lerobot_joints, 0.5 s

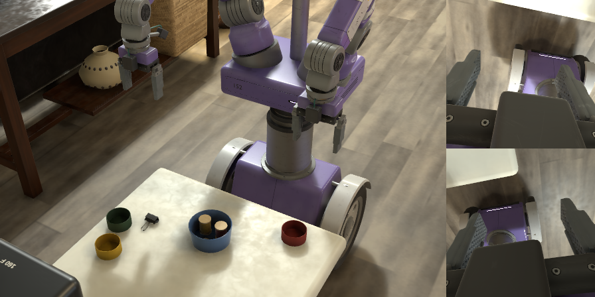R joints -6 28 -7 91 -19 63 9, 487 -217 271, 0 0 -100, 0 -100 0, 94. L joints 2 20 -6 106 -22 54 6, 433 268 240, 0 0 -100, 0 -100 0, 94. Torso joints 64. Camera 1503 681 1059, -68 -43 -60, -52 85 -2
{"right_j1.pos": -6.4, "right_j2.pos": 27.5, "right_j3.pos": -6.8, "right_j4.pos": 91.5, "right_j5.pos": -19.1, "right_j6.pos": 62.7, "right_j7.pos": 9.5, "right_grip.pos": 100, "left_j1.pos": 2.0, "left_j2.pos": 20.1, "left_j3.pos": -5.9, "left_j4.pos": 105.8, "left_j5.pos": -22.4, "left_j6.pos": 53.7, "left_j7.pos": 5.8, "left_grip.pos": 100, "t1.pos": 64.2}

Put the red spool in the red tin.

{"right_j1.pos": -6.4, "right_j2.pos": 27.0, "right_j3.pos": -6.4, "right_j4.pos": 90.9, "right_j5.pos": -19.2, "right_j6.pos": 63.8, "right_j7.pos": 9.5, "right_grip.pos": 100, "left_j1.pos": 1.5, "left_j2.pos": 19.4, "left_j3.pos": -6.1, "left_j4.pos": 105.5, "left_j5.pos": -22.1, "left_j6.pos": 54.6, "left_j7.pos": 5.6, "left_grip.pos": 100, "t1.pos": 20.6}
